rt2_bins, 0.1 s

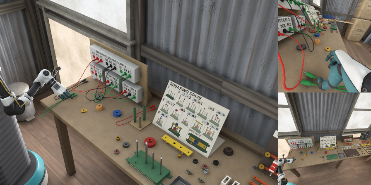R 324 -481 39, 36 -33 -87, -54 -84 10, 41, tips 15 8 118, 15 85 118, 6 44 75, -10 40 66, -21 39 60. Base. Camera -1045 -1499 1271, 76 28 -59, 34 -94 0

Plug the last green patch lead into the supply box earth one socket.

0 128 128 128 128 128 128 146 128 128 128 128 128 128 128 128 128 128 128 128 128 128 128 128 128 128
